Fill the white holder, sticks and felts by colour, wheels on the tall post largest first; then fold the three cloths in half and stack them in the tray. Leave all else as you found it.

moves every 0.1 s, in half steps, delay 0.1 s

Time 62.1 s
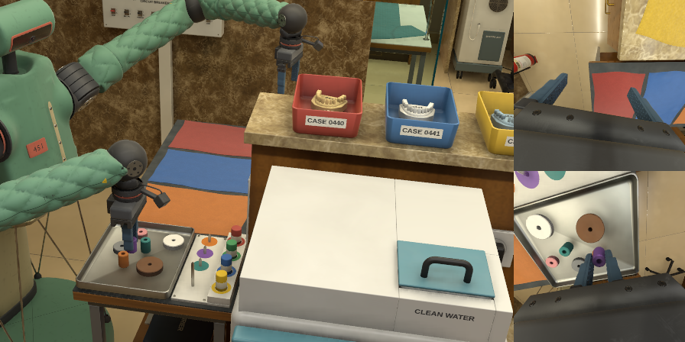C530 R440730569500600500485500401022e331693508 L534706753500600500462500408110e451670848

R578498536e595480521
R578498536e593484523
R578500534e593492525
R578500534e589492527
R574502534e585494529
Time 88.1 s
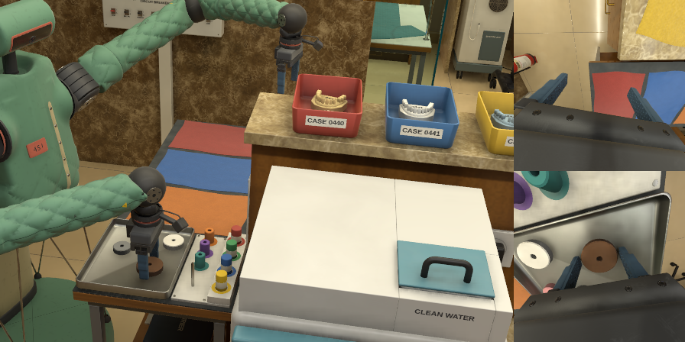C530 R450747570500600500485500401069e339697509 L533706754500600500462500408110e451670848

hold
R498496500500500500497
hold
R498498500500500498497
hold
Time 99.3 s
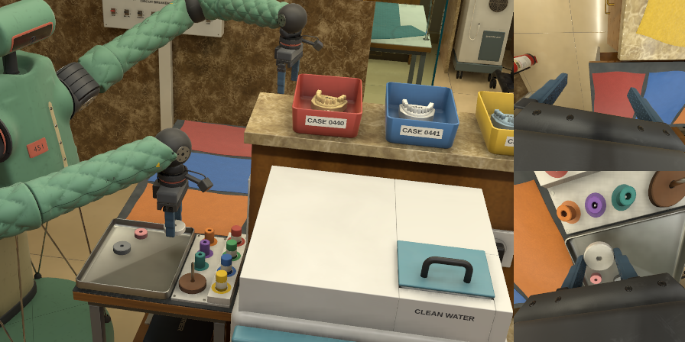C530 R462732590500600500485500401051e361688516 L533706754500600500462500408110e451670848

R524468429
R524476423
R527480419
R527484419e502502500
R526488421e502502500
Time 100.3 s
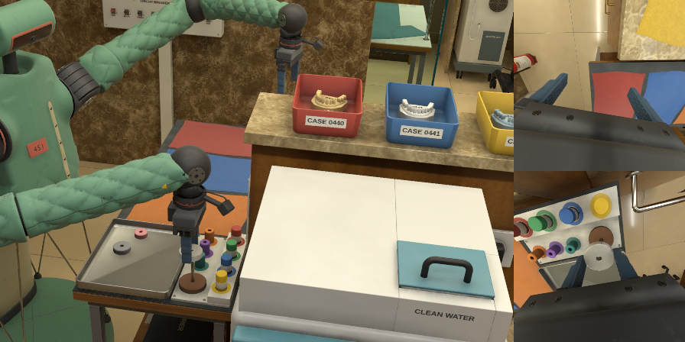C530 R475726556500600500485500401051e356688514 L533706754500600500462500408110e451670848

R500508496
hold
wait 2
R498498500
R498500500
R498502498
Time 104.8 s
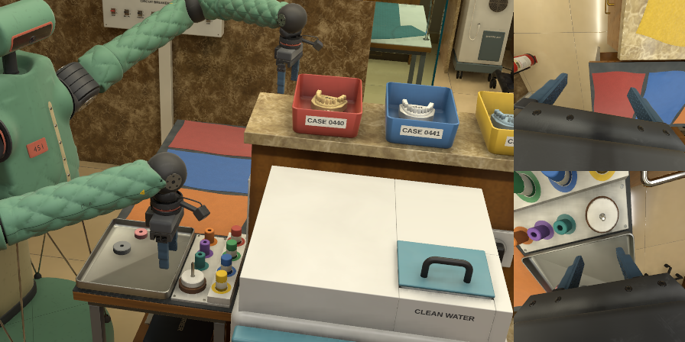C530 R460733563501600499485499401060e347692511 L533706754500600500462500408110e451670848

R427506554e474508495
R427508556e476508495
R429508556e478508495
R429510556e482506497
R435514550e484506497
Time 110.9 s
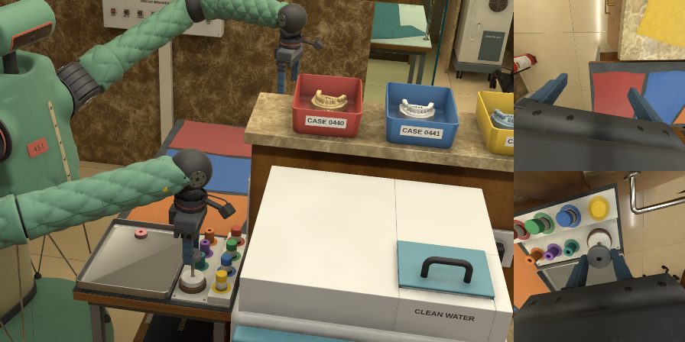C530 R475727555500600500485500401041e357689514 L533706754500600500462500408110e451670848

R496500500
hold
hold
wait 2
R498500500
R498504500
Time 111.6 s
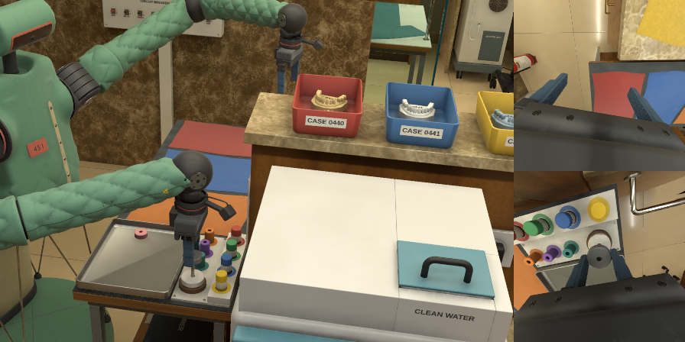C530 R476728555500600500485500401041e357689514 L533706754500600500462500408110e451670848

R498506500
R496508498
R496510498
R498510498
R498512500
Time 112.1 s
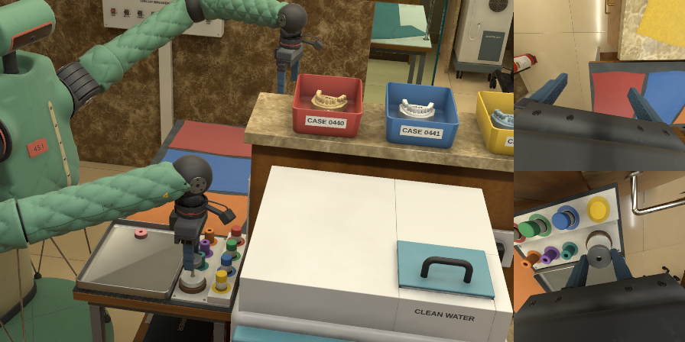C530 R476731555500600500485500401041e356690514 L533706754500600500462500408110e451670848

R498512500
R496516500
R498518500
R498520500
R498518500
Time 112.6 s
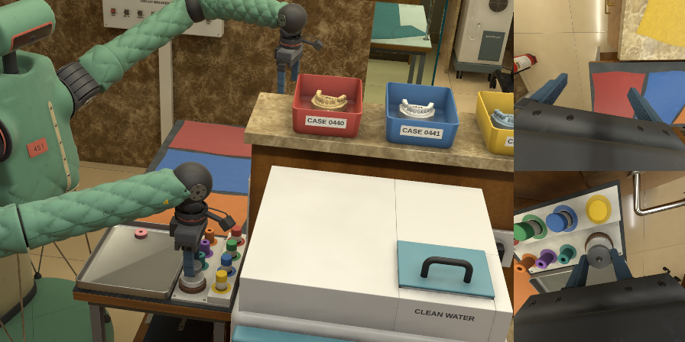C530 R476735555500600500485500401041e356692513 L533706754500600500462500408110e451670848

R496514498
R498512498e508502502
R498508500
R498502500
hold
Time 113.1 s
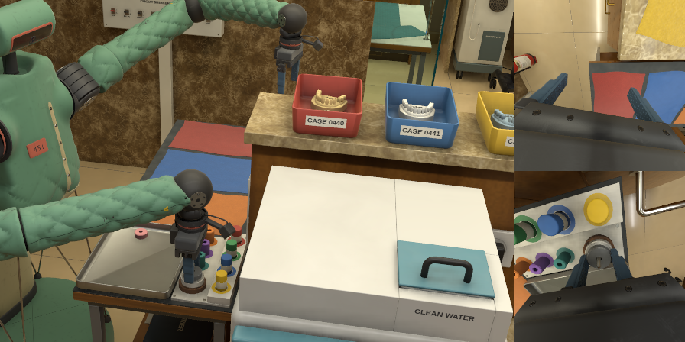C530 R476739555500600500485500401041e356693513 L533706754500600500462500408110e451670848

hold
R498498500500500500514
hold
hold
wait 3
R496492500
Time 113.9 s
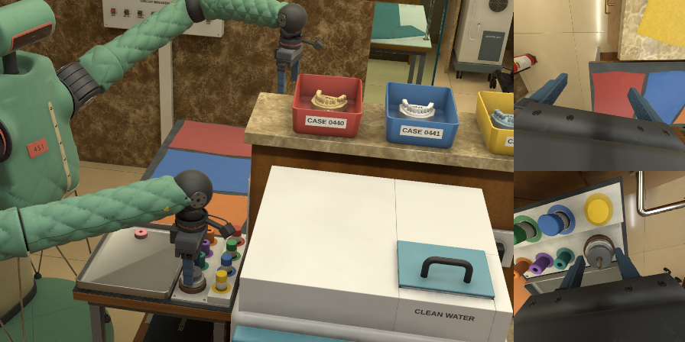C530 R476739555500600500485500401055e356693513 L533706754500600500462500408110e451670848

R492484500
R482472503500498500500
R472466506500496500497
R459468516500490500500
R450474527500482500500
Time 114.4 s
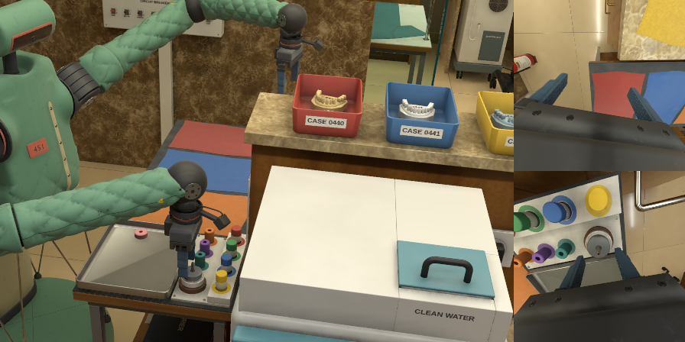C530 R473735556500600500486500401055e354692513 L533706754500600500462500408110e451670848

R450484537500474500500
R453494543502468500500e488498497
R457500548502464500500
R463500548500462500500
R469504548500462500500
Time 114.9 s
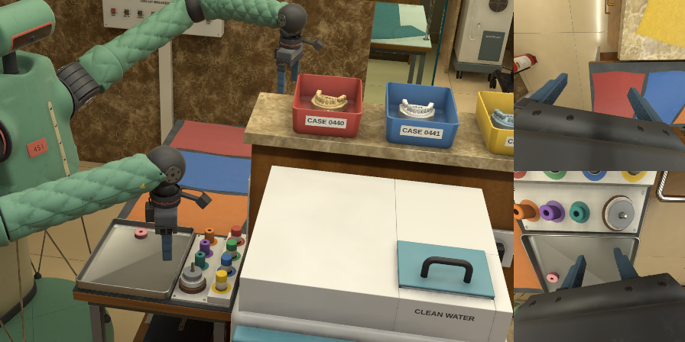C530 R460731567500600500514500401052e347691511 L533706754500600500462500408110e451670848

R469504548500462500497
R469506550500462500500
R469506550502462500500
R469506550502462500500
R469504548500462500500e512500503
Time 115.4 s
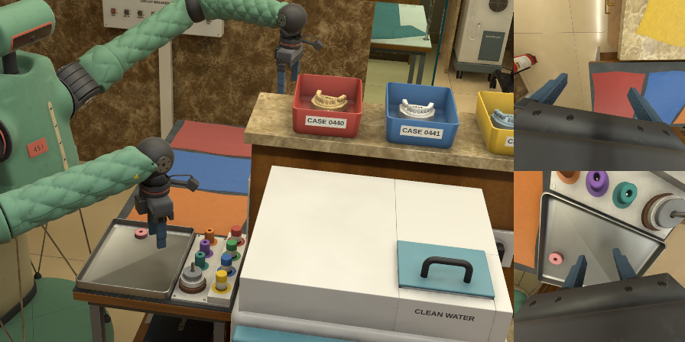C530 R454733579500600500544500410049e347693511 L533706754500600500462500408110e451670848

R471504548500462500500e516496505
R471504550500462500497
R469506548500462500500
R469508548502462502500
R469512548502464502500
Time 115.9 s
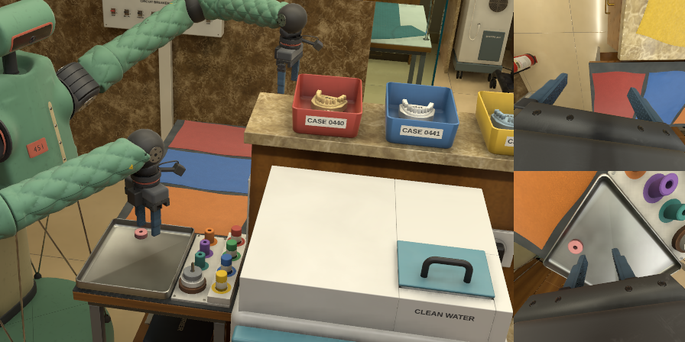C530 R446735593501600500574499433046e349693511 L533706754500600500462500408110e451670848

R469520544500468500500
R474528537500476500500
R480532527500482500500
R487532513e510514501
R492530506502496500500e506514500
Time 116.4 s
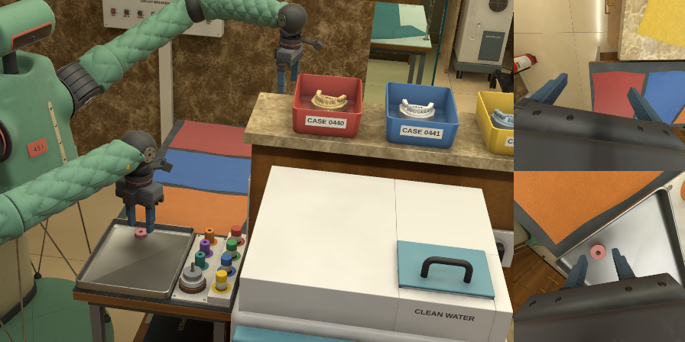C530 R440742603500600500588500452046e353695512 L533706754500600500462500408110e451670848

R496520500e504510500
R498514500
hold
hold
hold
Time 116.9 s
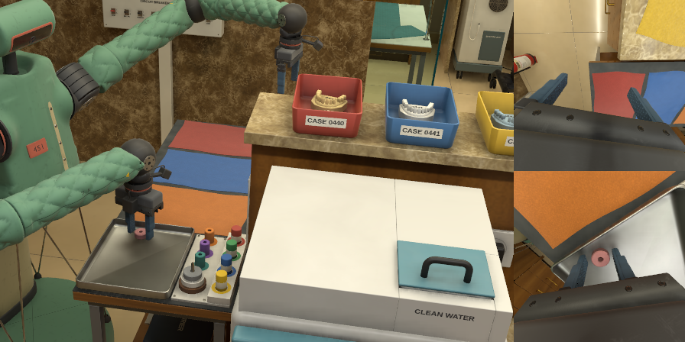C530 R439747603500600501588501452046e352697512 L533706754500600500462500408110e451670848

R498498498500500500497
hold
R498498498500500498497
hold
R496498500500500500497
hold
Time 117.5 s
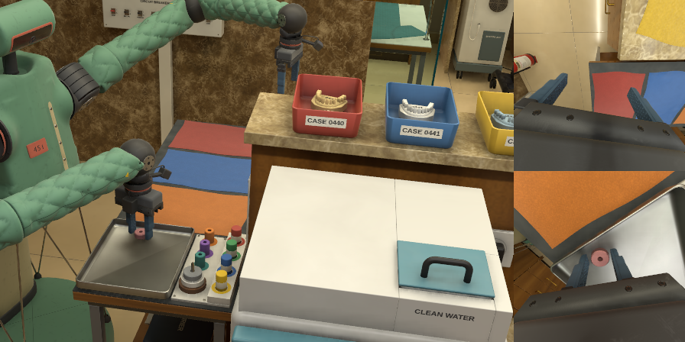C530 R440747603500600500588500452040e352697512 L533706754500600500462500408110e451670848

R498498500500500500497
hold
R498498498500500500497
hold
R498498500500500500497
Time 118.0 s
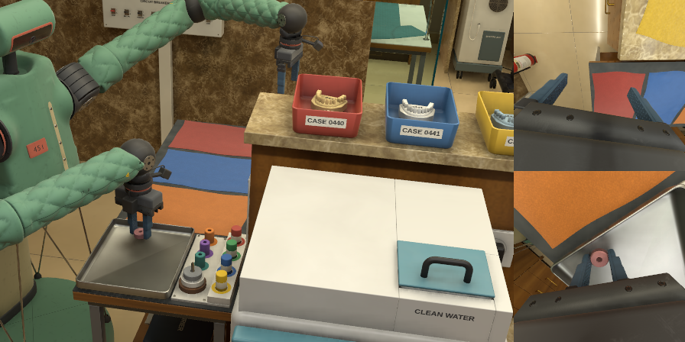C530 R440747603500600500588500452031e352697512 L533706754500600500462500408110e451670848

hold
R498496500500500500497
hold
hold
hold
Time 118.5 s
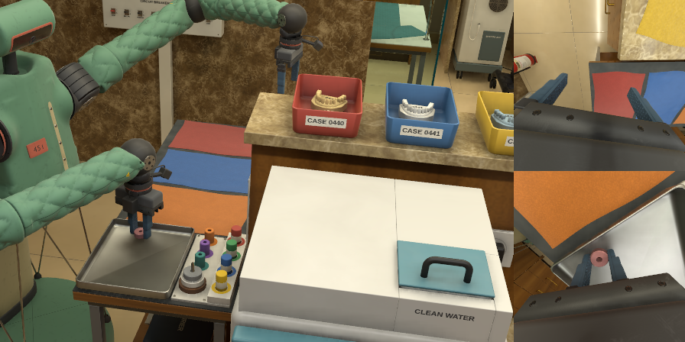C530 R440747603500600500588501452030e353697512 L533706754500600500462500408110e451670848

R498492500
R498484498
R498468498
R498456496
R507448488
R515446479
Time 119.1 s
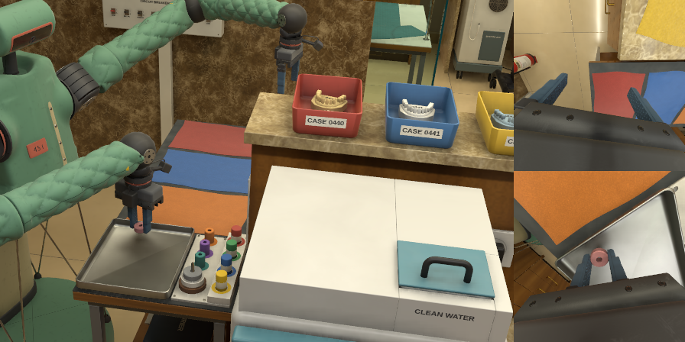C530 R440742603500600500588500452030e352695512 L533706754500600500462500408110e451670848

R528448462e502484502
R537456446e500486502
R546468436e504492502
R550478431
R552482427
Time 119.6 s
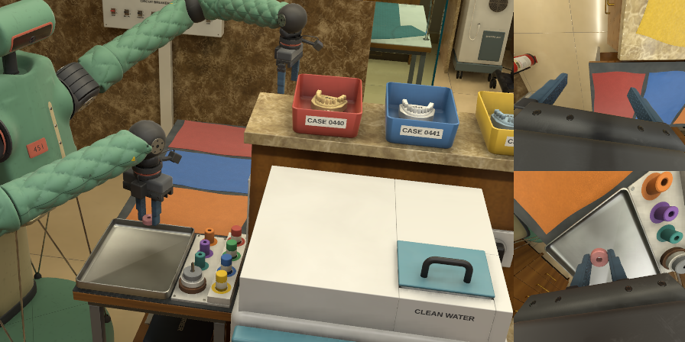C530 R448730592499600501588501452030e351691512 L533706754500600500462500408110e451670848

R552484425
R552484425
R550486425e518500505
R550488425e518498505
R550488427e524498507
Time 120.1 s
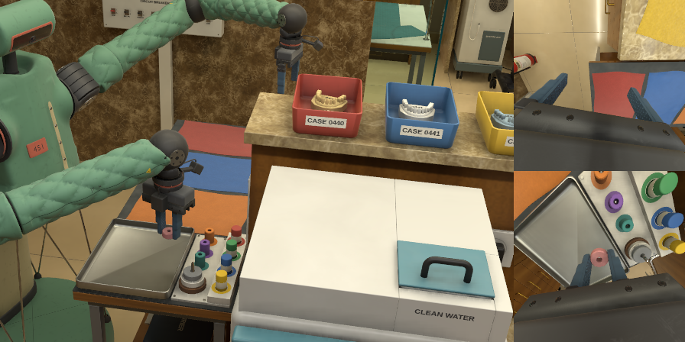C530 R462726573499600501588501452030e353692513 L533706754500600500462500408110e451670848

R548492433
R541498440
R531506456
R520512469
R509510484
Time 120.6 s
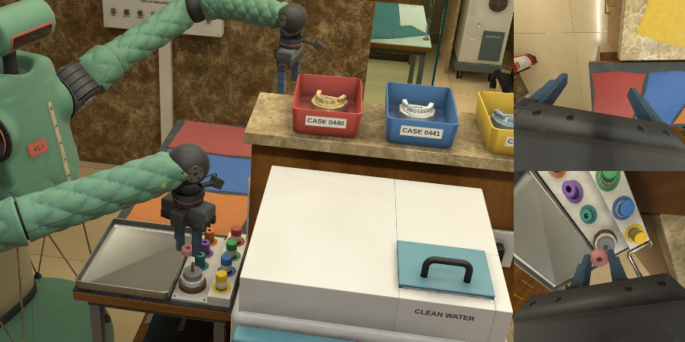C530 R474725556499600501588501452030e357692514 L534706754500600500462500408110e451670848

R502508494
hold
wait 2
R498498498
hold
R498500500
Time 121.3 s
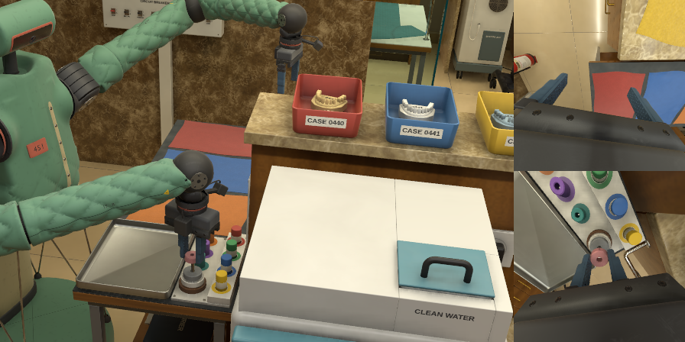C530 R476728555500600500588501452030e358693514 L533706754500600500462500408110e451670848

R498502500
R498506500
R498508498
R498510498
R498510500
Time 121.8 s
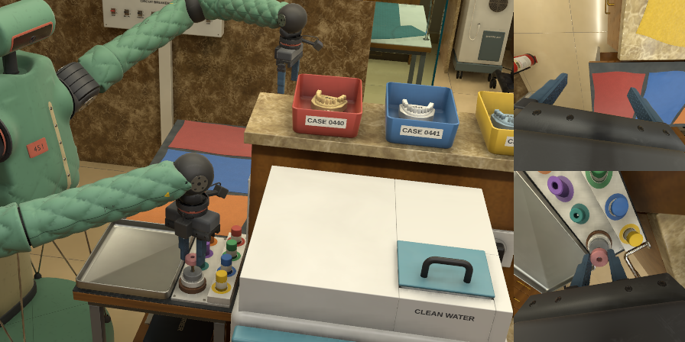C530 R476729554500600500588501452030e358694514 L533706754500600500462500408110e451670848

R496512500
R496512500
R496512498
R498512498
R498512498e508502502
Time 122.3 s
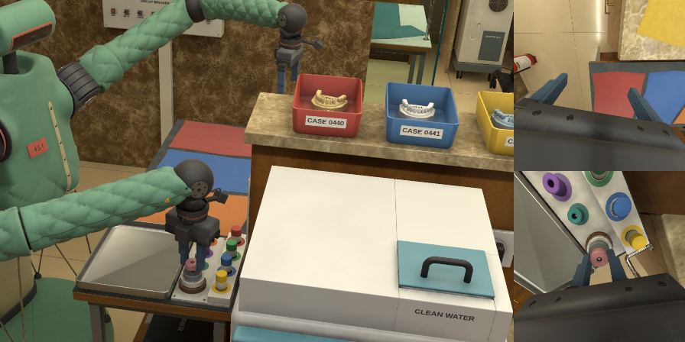C530 R476733555500600500588501452030e357695513 L533706754500600500462500408110e451670848

R498512498
R496506500
R496504500
hold
R498498498
hold
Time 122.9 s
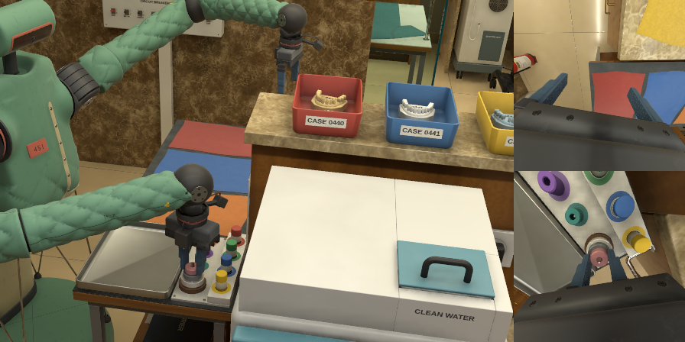C530 R476735555500600500588501452030e357696513 L533706754500600500462500408110e451670848

hold
R498498498500500498514
hold
hold
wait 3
R496494500 L490498491500504500494
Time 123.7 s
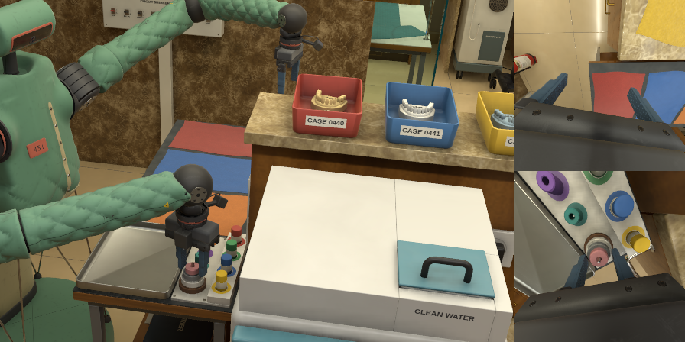C530 R476735554500600500588500452044e357696513 L533706754500600500462500408110e451670848

R496490500 L483502481500508500487
R496484500 L472506462500516500500
R496478500 L463508448500522500494
R496472502 L452512435500528500500e520482473
R494470504 L448514431500530500494e522480469
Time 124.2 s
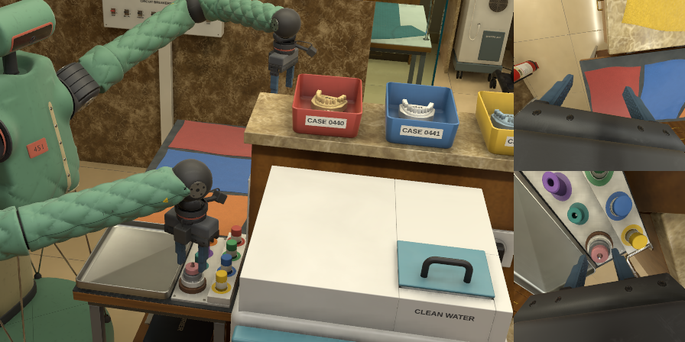C530 R476732554500600500588500452044e357695513 L527708745500600500450500413091e452670846

R489470509500498500500 L446516427500532500500e524482467
R485472515500496500500 L446518427500532500494e528488466
R483476525500494500500 L446516427500532500500e528484462
R480480535500494500500 L446514427498532500493e528482460
R479488547500492500500 L446516427498532500500e531482456
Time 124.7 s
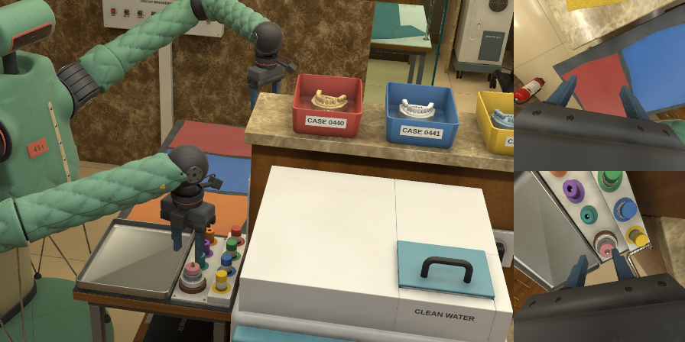C530 R473726559500600500589500455044e356692513 L514713726500600501427500431072e456666840

R481496555500490500500 L446516429500532500494e531482456
R483502561500490500500 L446516429500532500500e533484450
R484506565500490500500 L446516427500532500494e533482446
R486506567500488500500 L446516427500532500500e535484442
R488508567500488500500 L448514429498532500493e533484442
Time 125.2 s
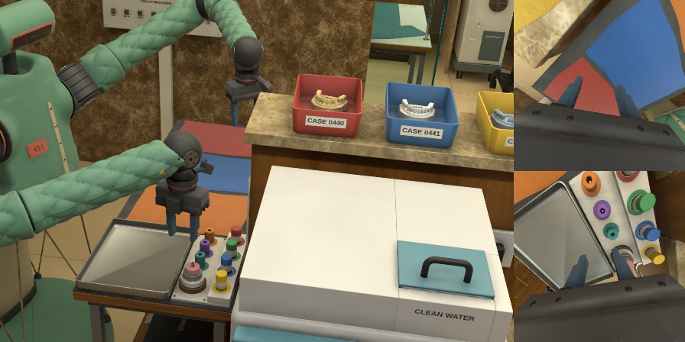C530 R469726574500600500593500463044e358691514 L500718707500600501411501455060e462661829

R488508569500488500500 L446516429498532502500e536486438
R488508571500488500497 L446516427498532502494e536486434
R488506569502488500500 L446516427500532500500e536488430
R488508567502490500500 L448516429500532500495e534490428
R486508567500490500500 L446518429500532500500e534492426
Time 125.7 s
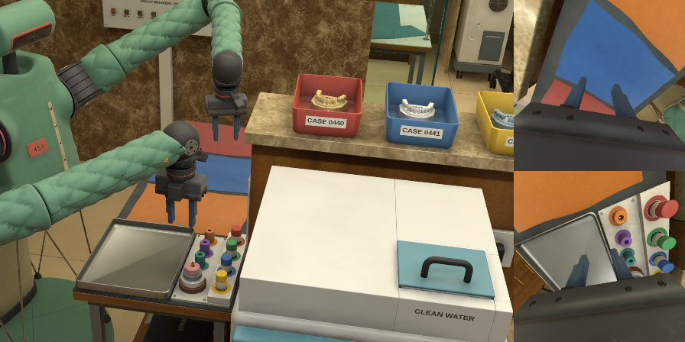C530 R467728590500600500596500472041e365690517 L488722690500600500402500480047e470656815

R488508567500488500500 L448516431498530500500e532492426
R488510567500488500500 L452520431498528500500e532496424
R491514560500492500500 L460522436498524500500e530500426
R493522554500494500500 L467528440500518500500e530506426
R495526546 L475532445500512500500e530510430
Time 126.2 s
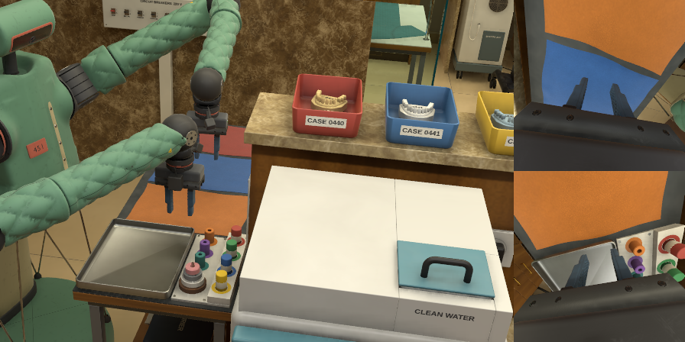C530 R464733608500600499598500482041e373690520 L475729670500600500400500508042e477653797

R496530538502498500500 L481534447500510500500e528512433
R496532532 L481536449498508500500e526514433
R497530520 L484536457498506500500e521516443
R497526514 L488534465500506500500
R497522510 L491532479
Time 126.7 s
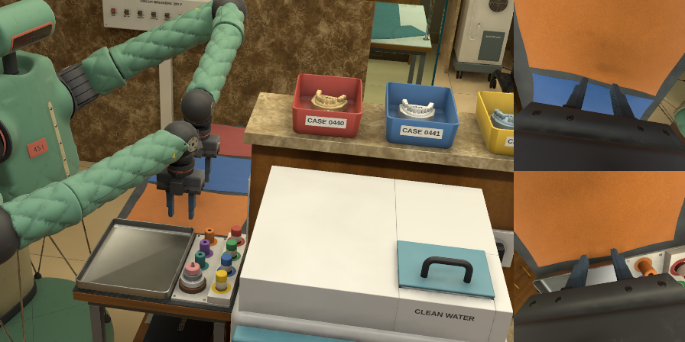C530 R464741616500600500599500483041e379693523 L470739657500600500401500515042e482654781

R500518506 L495528490
R500510504 L498518498498500500500
R498504502 L498512502
R498500502
hold
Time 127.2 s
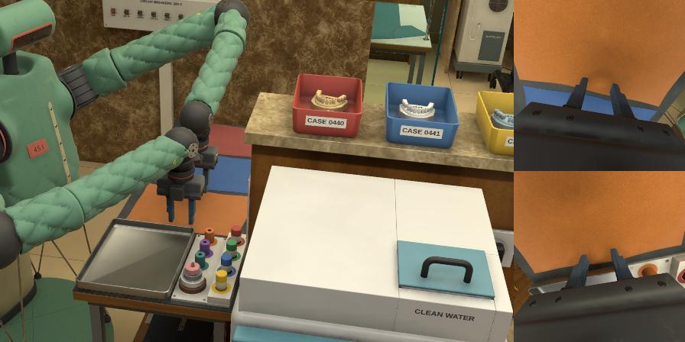C530 R463745617500600500599500483041e380695523 L470745655500600500401500517042e484657776

hold
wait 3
R500496504 L498496502
L498494502
hold
R498498502
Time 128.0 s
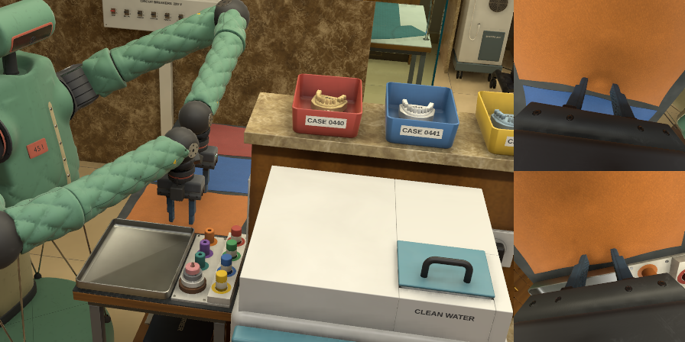C530 R464745617500600500599500483041e380695523 L470744655500600500401500517042e484657776

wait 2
R498500502 L498502502
R498504502 L500506502
R498510502 L500512502
R500512504 L500514502
R500508502 L500510502e506510492
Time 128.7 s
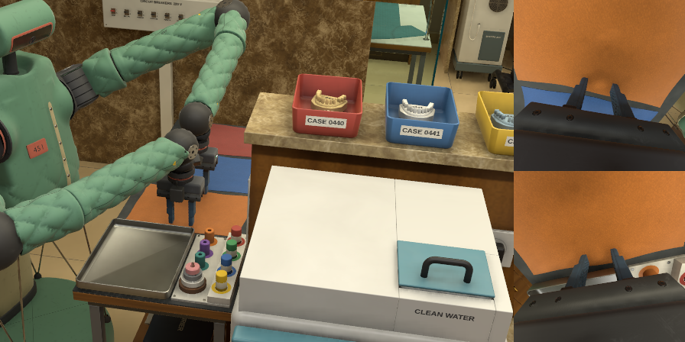C530 R463746617500600500599500483041e380696523 L470745655500600500401500517042e485658776

R498504502 L498506502e504506492
R498502502 L498502502
L498500502
hold
hold
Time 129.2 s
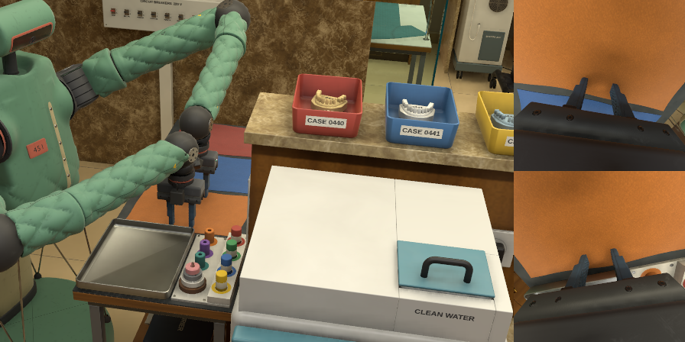C530 R464748617500600500599500483041e380697523 L470748655500600500401500517042e485658776

R498502502 L498500502
R498504502498500500494 L498502502500500500493
hold
R498504502500500500500
L500502502
R500504502500500500495 L500502502500500500496
hold
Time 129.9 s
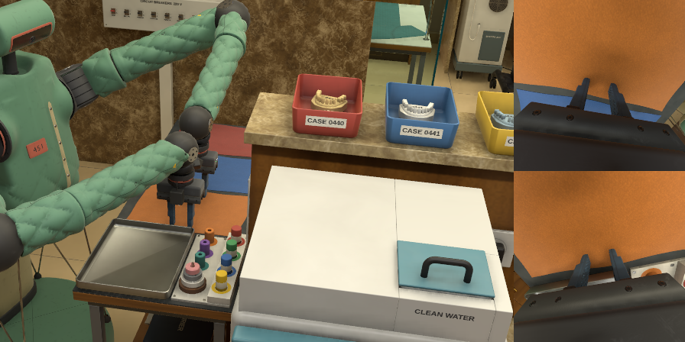C530 R463748617500600500599500483036e380697523 L470748655500600500401500517036e485659775

R500504502500500500494 L500502502500500500494
hold
R500504502500500498495 L498502502500500500495
hold
R498504502500500500494 L498502502500500500494
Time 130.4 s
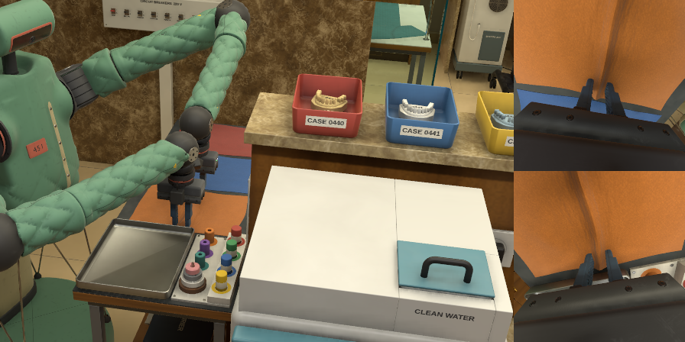C530 R464748617500600500599500483023e381697523 L470748655500600500401500517022e485659775

hold
R500504502500500500495 L500502502500500500495
hold
R500504502500500500496 L498502502500500500496
hold
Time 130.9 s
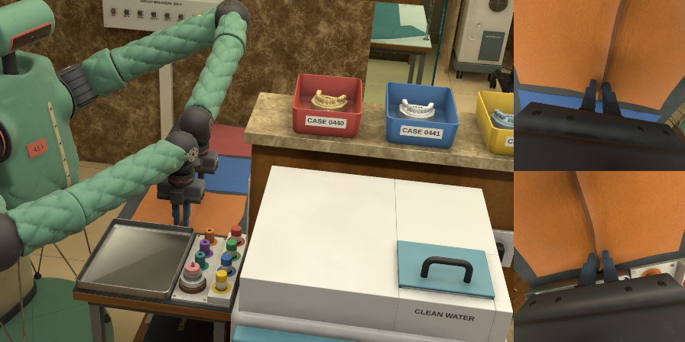C530 R463748617500600500599500483013e381697523 L470748655500600500401500517013e485659775

R500504502500500500497 L498502502500500500497
hold
R498504502500500498497 L498502502500500500497
Re502504500
hold
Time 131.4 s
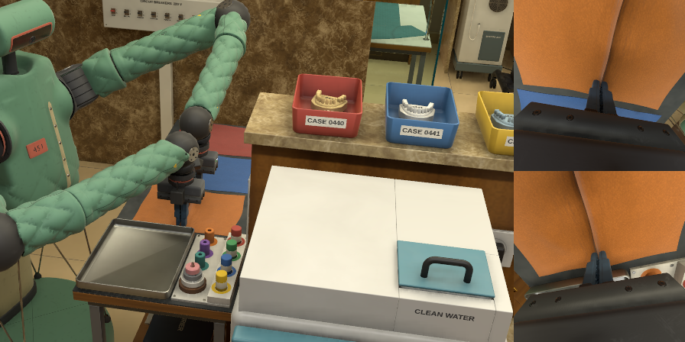C530 R464748617500600499599500483002e381697523 L470748655500600500401500516002e485658775

hold
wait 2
R500502502 L498500502
R500498502 L498496502
R500492502 L498490502
R500484500500498500500 L496482502
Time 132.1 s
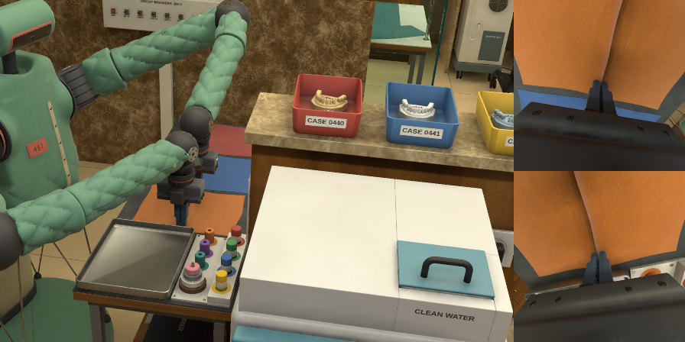C530 R464748617501600500599499483002e380696523 L470748655500600500401500516002e485658775

R500472502 L496472502498498500500
R498466502500498500500 L496466504
R498460502 L498460504500498500500
R500456502e504482506 L498456502e492486498
R500452502 L498454500e492484498
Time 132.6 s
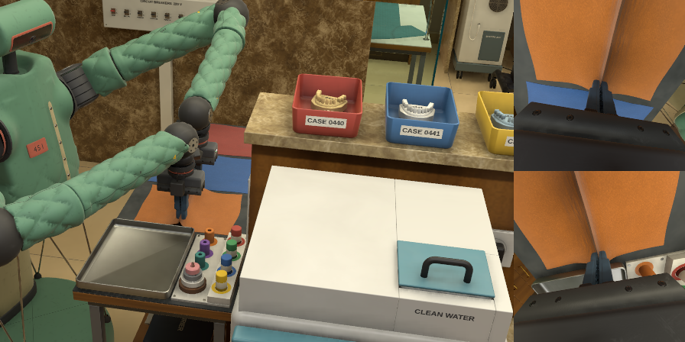C530 R464742617500600500599500485002e380694523 L469742655500600500401500515002e484656777

R498452502 L500454502e494488500
R498452502 L500452502e496490502
R500454502 L500454502e496492500
R500454500 L498454502e494490498
R498454500 L498454502
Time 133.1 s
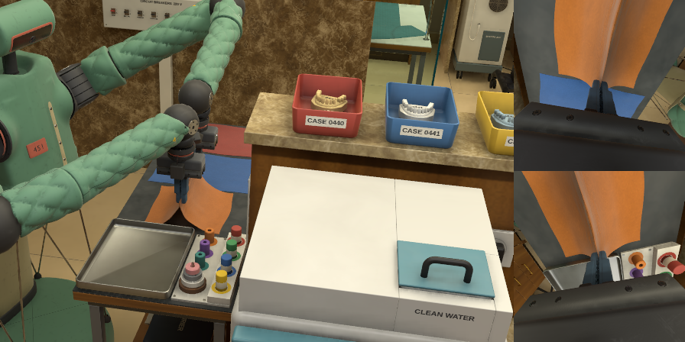C530 R464730617500600500599500485002e380687524 L469730655500600500401500515002e481651778

R498452502 L498452502
R498452502 L500452502
R498454500 L500454500
R498454500 L498454500e494488494
R498456498 L496456496e494486492
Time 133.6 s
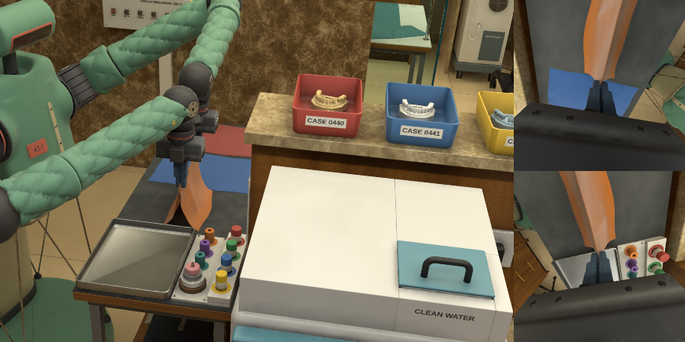C530 R464717617500600500599500485002e380682525 L470717655500600500401500515002e478647780

R496458494 L496458494e497488488
R497460488 L495462490e499492482
R495464482 L495464484e499492476
R493472474 L493472474e502494466
R490476461 L492476461e505494454
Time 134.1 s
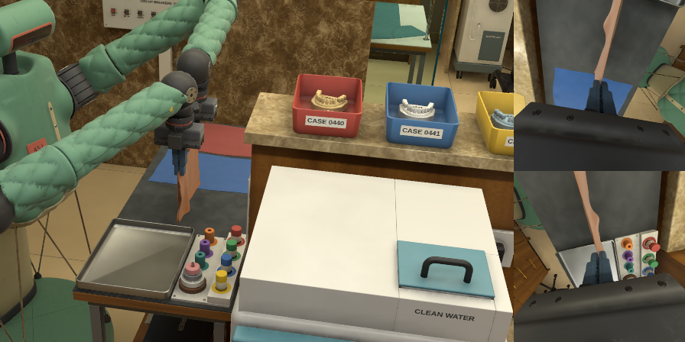C530 R463708614500600500599500485002e378678525 L469708652500600500401500515002e476642778

R489484447 L489484447e507494438
R487490439 L487490439e508496430
R488494431 L486496433e508498422
R488496429 L488498429e506502420
R488498429 L488498429e507504418
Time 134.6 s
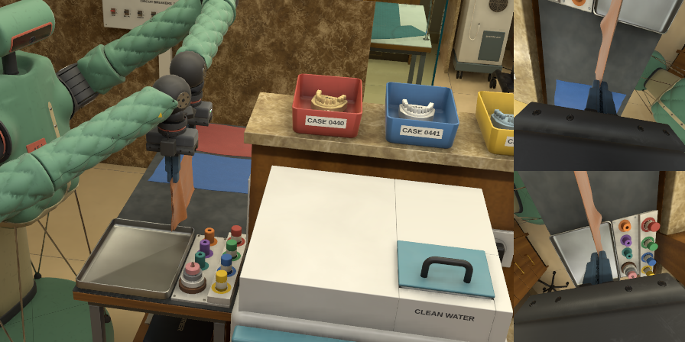C530 R461705600500600500599500485002e368680520 L466705638500600500401500515002e476639764

R486498431 L488498431e504504420
R486496431 L486496431e502504420
R486496429 L486498429e499506418
R488496427 L486498427e499510418
R488496429 L488498429e497512418
